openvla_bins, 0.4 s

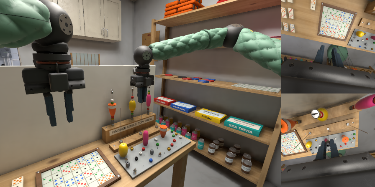R 6 31 651, -3 97 24, 77 -14 62, 13. L -193 61 324, -2 97 25, 77 -14 62, 24. Camera 401, 3 -97 -25

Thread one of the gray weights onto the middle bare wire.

127 154 135 128 128 128 0 128 128 128 128 128 128 56
